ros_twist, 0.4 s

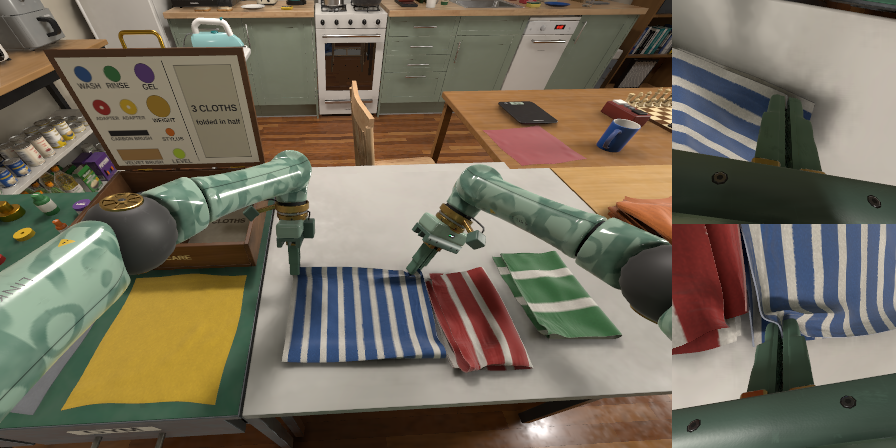R 531 -173 791, -35 49 -79, -17 80 57, 2. L 534 91 789, -46 1 -89, 89 -3 -46, 2. Base. Head 0 46. Camera 182 0 1292, 70 0 -72, 0 -100 0

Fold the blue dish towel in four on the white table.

right_twist: {linear: {x: 0.002, y: 0.000, z: 0.001}, angular: {x: 0.00, y: 0.02, z: 0.00}}
right_gripper: {position: 0.018}
left_twist: {linear: {x: 0.001, y: -0.001, z: 0.001}, angular: {x: 0.00, y: 0.00, z: 0.00}}
left_gripper: {position: 0.016}
cmd_vel: {linear: {x: 0.000, y: 0.000}, angular: {z: 0.000}}
head: {pan: 0.00, tilt: 0.00}
